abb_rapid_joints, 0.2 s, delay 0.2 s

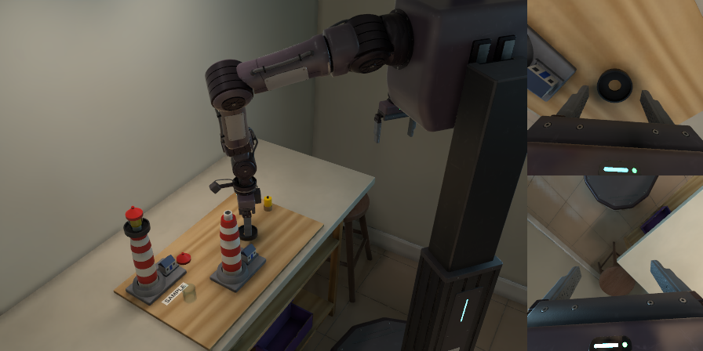R joints -6 4 -28 112 3 -105 25, 369 -70 214, 0 0 -100, 0 100 0, 110. L joints 39 75 -96 89 -35 -11 -1, 285 452 56, 0 0 -100, 98 -18 0, 81. Torso joints 931. Base. Camera -857 731 1021, 79 -23 -56, -30 -95 -2
T_ROB_R: MoveAbsJ [-6.2,4.4,-28.5,112.3,3.4,-104.7,25.5], vmax, fine, tool0;
T_ROB_R: g_MoveTo 110.0;
T_ROB_L: MoveAbsJ [39.2,75.0,-95.6,88.6,-34.6,-10.7,-1.4], vmax, fine, tool0;
T_ROB_L: g_MoveTo 81.2;
Set_torso [930.7];
Set_base [0.0,0.0,0.0];

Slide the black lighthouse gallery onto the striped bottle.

T_ROB_R: MoveAbsJ [-6.0,4.3,-28.5,112.4,3.4,-105.1,25.5], vmax, fine, tool0;
T_ROB_L: MoveAbsJ [41.2,72.5,-100.1,85.6,-32.0,-9.6,-0.9], vmax, fine, tool0;
Set_torso [928.5];
